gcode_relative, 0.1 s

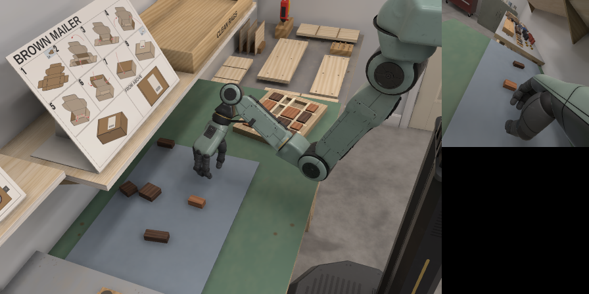R 566 15 69, 0 -2 -100, 39 92 -2, 36, tips 20 29 148, 31 84 150, 9 84 150, -13 48 80. Base. Camera 122 996 1050, 30 -71 -64, -93 -36 -3

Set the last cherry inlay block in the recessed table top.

G91 G1 X3.0 Y21.3 Z-0.3 A0.0 B-0.1 C3.8 S36.0
